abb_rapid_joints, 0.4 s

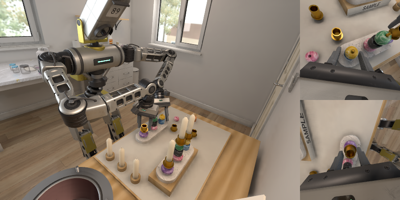R joints 72 15 -78 95 -107 99 147, 411 -3 909, 0 0 -100, -93 -36 0, 42. L joints 86 61 -117 130 -149 41 61, 411 149 871, 53 -37 -76, -57 -82 0, 54. Torso joints 409. Base. Camera 782 -468 1372, -53 70 -47, 77 63 7
T_ROB_R: MoveAbsJ [72.4,14.6,-77.7,95.3,-106.5,98.7,146.7], vmax, fine, tool0;
T_ROB_R: g_MoveTo 42.0;
T_ROB_L: MoveAbsJ [86.3,61.5,-117.1,129.9,-149.0,40.9,60.7], vmax, fine, tool0;
T_ROB_L: g_MoveTo 54.1;
Set_torso [409.1];
Set_base [0.0,0.0,0.0];

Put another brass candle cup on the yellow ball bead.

T_ROB_R: MoveAbsJ [75.6,15.1,-80.6,95.5,-103.3,96.6,104.8], vmax, fine, tool0;
T_ROB_L: MoveAbsJ [89.9,55.7,-113.0,129.2,-138.5,53.9,67.3], vmax, fine, tool0;
